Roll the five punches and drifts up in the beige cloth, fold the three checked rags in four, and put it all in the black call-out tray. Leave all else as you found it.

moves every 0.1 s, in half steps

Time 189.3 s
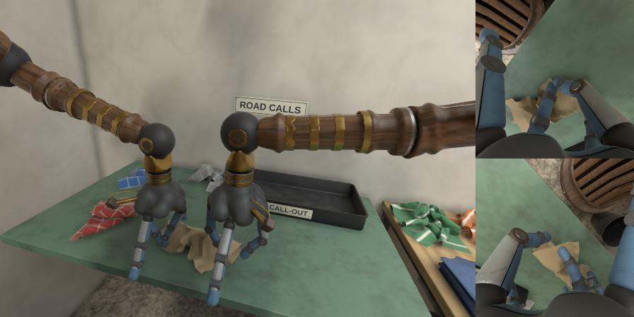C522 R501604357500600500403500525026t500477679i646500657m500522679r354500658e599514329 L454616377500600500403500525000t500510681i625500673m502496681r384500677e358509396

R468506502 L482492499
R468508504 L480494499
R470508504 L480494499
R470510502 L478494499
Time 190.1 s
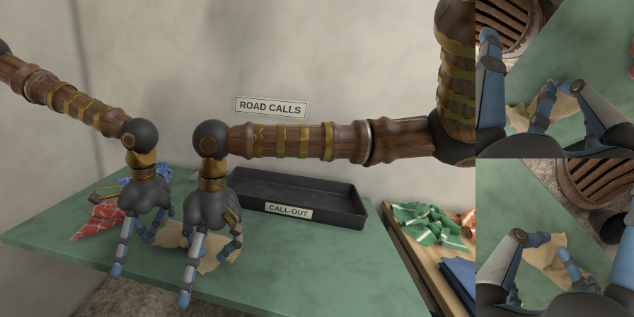C522 R488609359501600500403500525026t500477679i646500657m500522679r354500658e588522336 L444614377500600500403500525000t500510681i626500673m502497681r384500677e349505393

R482512501 L480498499
R488508499 L486500499
hold
R500500498 L498498498
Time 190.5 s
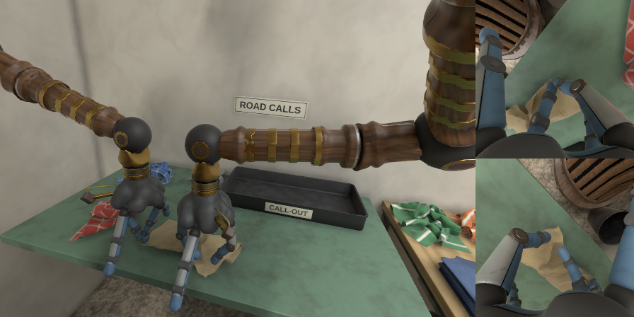C522 R485611359501600500403500525026t500477679i646500657m500522679r354500658e585524337 L441614377500600500403500525000t500510681i626500673m502497681r384500677e346503392

hold
hold
hold
R500504498
R500510498
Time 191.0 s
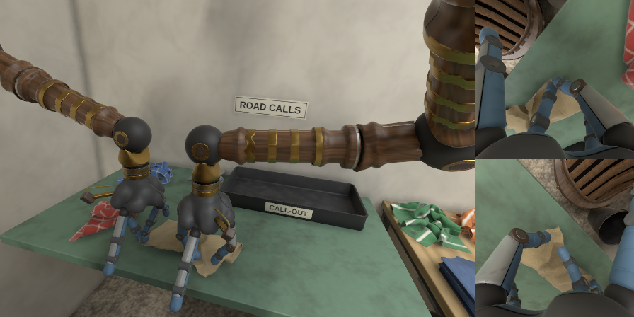C522 R485612359500600500403500525026t500477679i646500657m500522679r354500658e585524337 L441614377500600500403500525000t500510681i626500673m502497681r384500677e346503392

R500518498
R498524498
R498526496500500502500
R500524496
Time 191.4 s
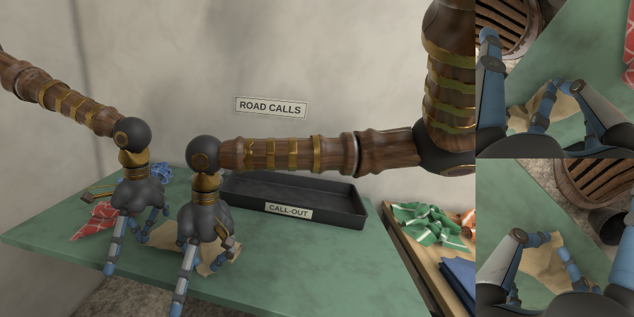C522 R485618359500600500403500525026t500477679i646500657m500522679r354500658e584526336 L441614377500600500403500525000t500510681i626500673m502497681r384500677e346503392

R500518496
R500512498
R500506498
hold
